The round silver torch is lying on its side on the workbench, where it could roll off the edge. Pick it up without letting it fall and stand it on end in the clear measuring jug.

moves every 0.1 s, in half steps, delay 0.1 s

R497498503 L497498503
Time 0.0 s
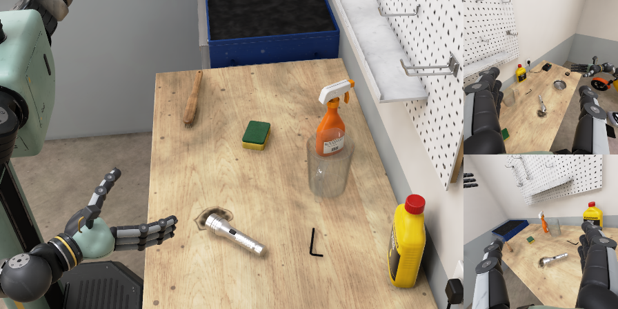C542 R454687432567507574569529434126t500425645i523574647m500574647r477574647e329663408 L454627547557529423419502441126t500576645i523426647m500426647r477426647e408647664

Ri500503499r500503499
Ri500511495r500511495
Ri500517491r500517491
Ri500521487r500521487
Ri500516489r500516489
Ri500511492r500511492
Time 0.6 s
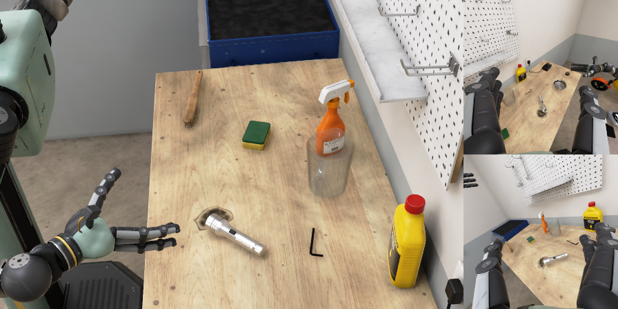C542 R454688432567507573569529434126t500424645i523595635m500574647r477595635e329663408 L454627547557529423419503441126t500576645i523426647m500426647r477426647e408647664

Ri500507495r500507495
Ri500505496r500505496
hold
R497498503517502519500t500504500m500496500
R497498503545504549500t500507500m500493500
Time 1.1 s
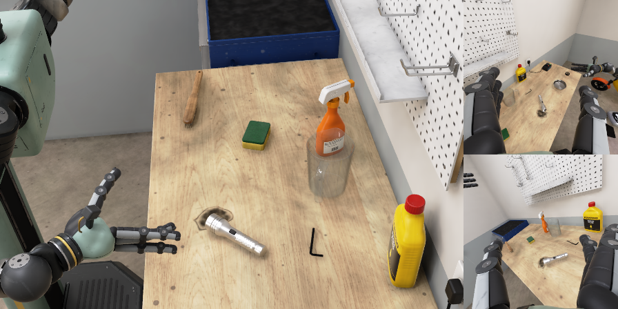C542 R454688432567507573567536435126t500425645i523600631m500573647r477600631e329663408 L454627547557529423419503441126t500576645i523426647m500426647r477426647e408647664

R496498501561506567500t500510500m500491500
R497498500564508570500t500511500m500490500
R499498501565508571500t500509500m500490500
R497498503566506572500t500508499m500489499
R497498503566506572500t500506499m500489499
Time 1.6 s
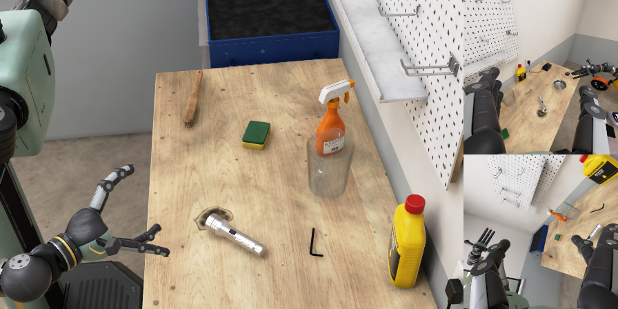C542 R454687432567507574517595475100t500439645i523600632m500557647r477600632e327670408 L454627547557529423419503441126t500576645i523426647m500426647r477426647e408647664

R497498503566508572500t500506500m500489500
R497498503565508571500t500507500m500490500e493534499
R497496503566506572500t500508500m500489500
R497496503566506572500t500509500m500489500
R499498501566508572500t500509500m500495500
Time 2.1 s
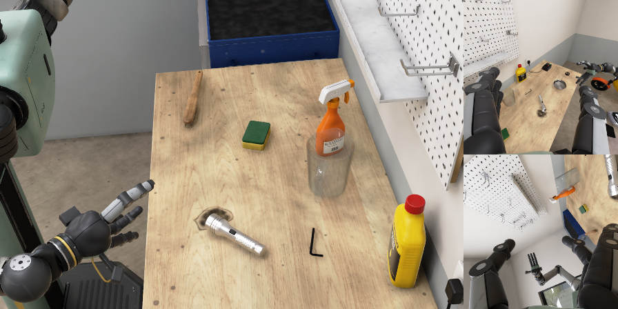C542 R454687432567507574452580536074t500449645i523600632m500540646r477600632e326678407 L454627547557529423419503441126t500576645i523426647m500426647r477426647e408647664

R499498501566508572500t500509500m500495500
R496498501566506572500t500509500
R496498501565506571500t500508499m500497500
R497498503566506572500t500499500m500497500
R497498503566506572500t500506499i500501499m500486498r500501499
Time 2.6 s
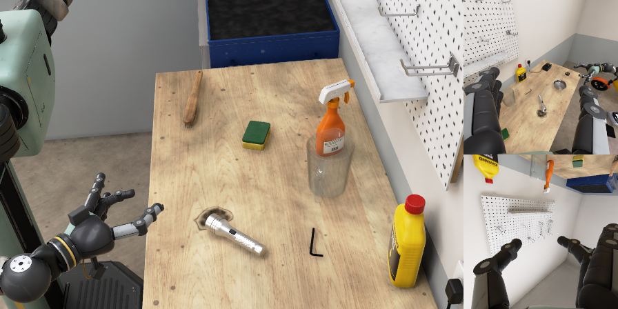C542 R454687432567507573426499568059t500459645i523600632m500535646r477600632e326686407 L454627547557529423419503441126t500576645i523426647m500426647r477426647e408647664

R497498503565506571500t500502500i500503497m500499500r500503497
R501500504548506554500t500501500i500503497m500502500r500503497
R506506508520504531500t500503500m500506501
R513514515500506517500i500503498r500503498
R524522524493508521500e518484490
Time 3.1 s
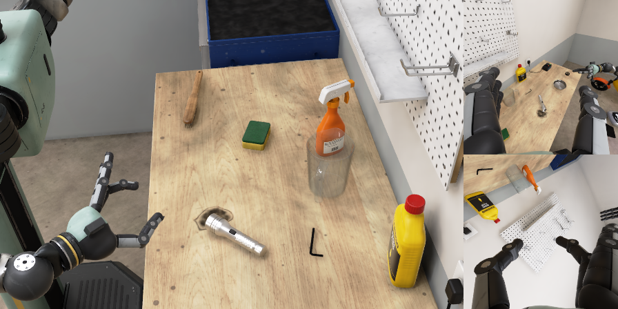C542 R456689433568512572443448563054t500462645i523600632m500534647r477600632e327688406 L454627547557529423419503441126t500576645i523426647m500426647r477426647e408647664

R535530530491510527500i500503497m500501500r500503497
R540534533491512530500
R540534536491512533500
R542534535491512533500
R542534535489512531500
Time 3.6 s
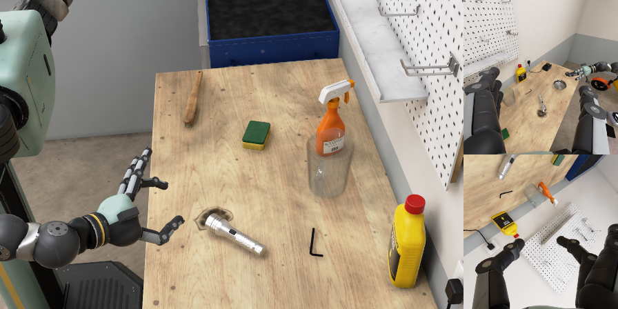C542 R467700442568537563466440572054t500463645i523602629m500535647r477602629e339681402 L454627547557529423419503441126t500576645i523426647m500426647r477426647e408647663

R543534536489512531500
R543534536491512533500
R543534536491512533500
R542534537491512533500
R542534537489512534500
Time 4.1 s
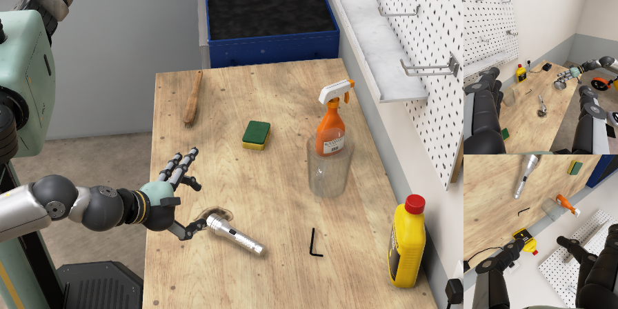C542 R479711451559562552493440580054t500463645i523603629m500535647r477603629e363680397 L454627547557529423419503441126t500576645i523426647m500426647r477426647e408647663

R543536536489512534500
R544538535491514533500
R543540536491514533500e628516526
R540540536489512531500e621508539
R537542536488512533500e615494545
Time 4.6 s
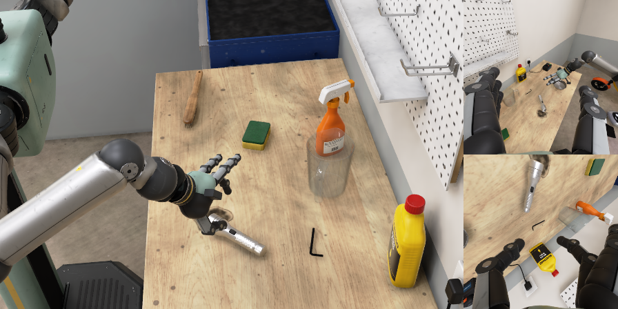C542 R491723459541582539520450584054t500463645i523603629m500535647r477603629e398684402 L454627547557529423419503441126t500576645i523426647m500426647r477426647e408647664

R537544533489512534500e607482550
R537542530491512533500e594468555
R536548532491512533500e592462563
R533550529489512531500e585460568
R530554526489512531500e581458578
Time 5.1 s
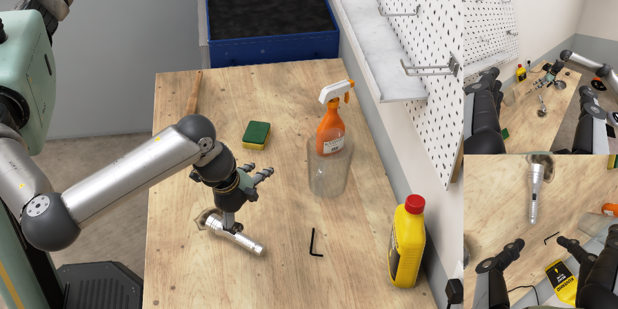C542 R501737467516595527543468585054t500463645i523603629m500535647r477603629e423676418 L454627547557529423419503441126t500576645i523426647m500426647r477426647e407647664

R526554525489512531500e577466585
R522554521491512530500e575480592
R514552517492510528500e565488591
R507548510492508523500e552498581
R503534506493506516500e537504563
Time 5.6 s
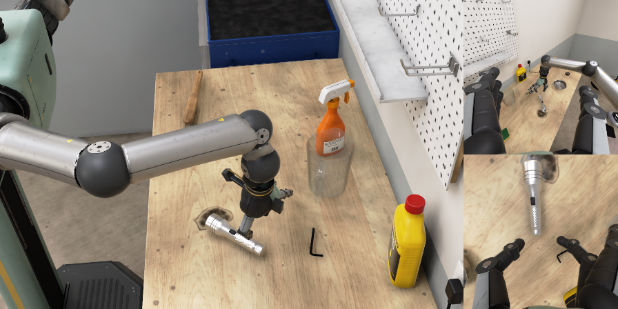C542 R507752472491598519557490581054t500463645i523603629m500535647r477603629e441670441 L454627548557529423419502441126t500576645i523426647m500426647r477426647e407647664

R499520504496504510500e523502545
R496508501499502504500e515500528
R497502500
R497500500500500500500
hold
